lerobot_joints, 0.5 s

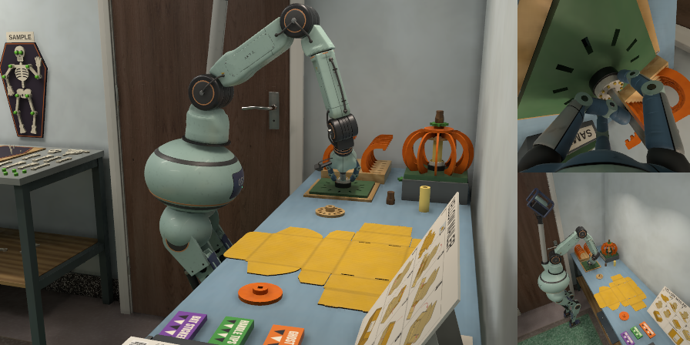R joints 13 41 113 58 44 -156, 413 42 821, 1 58 -81, -1 81 58, 45, tips 0 28 104, 30 14 151, -29 13 150. Torso joints 277. Base. Camera 447 -1857 1307, -16 96 -24, 99 17 -1
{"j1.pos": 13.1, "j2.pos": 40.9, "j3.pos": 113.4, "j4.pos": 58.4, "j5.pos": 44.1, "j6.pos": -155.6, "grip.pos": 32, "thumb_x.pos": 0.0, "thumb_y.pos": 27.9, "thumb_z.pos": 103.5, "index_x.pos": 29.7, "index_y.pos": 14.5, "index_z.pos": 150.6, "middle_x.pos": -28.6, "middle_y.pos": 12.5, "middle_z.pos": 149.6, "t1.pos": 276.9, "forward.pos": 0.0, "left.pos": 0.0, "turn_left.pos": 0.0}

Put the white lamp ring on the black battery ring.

{"j1.pos": 12.8, "j2.pos": 40.7, "j3.pos": 113.6, "j4.pos": 58.4, "j5.pos": 43.6, "j6.pos": -155.4, "grip.pos": 50, "thumb_x.pos": 0.0, "thumb_y.pos": 28.0, "thumb_z.pos": 99.2, "index_x.pos": 45.0, "index_y.pos": 22.9, "index_z.pos": 150.4, "middle_x.pos": -44.6, "middle_y.pos": 22.2, "middle_z.pos": 149.7, "t1.pos": 276.9, "forward.pos": -0.1, "left.pos": -0.1, "turn_left.pos": 0.0}
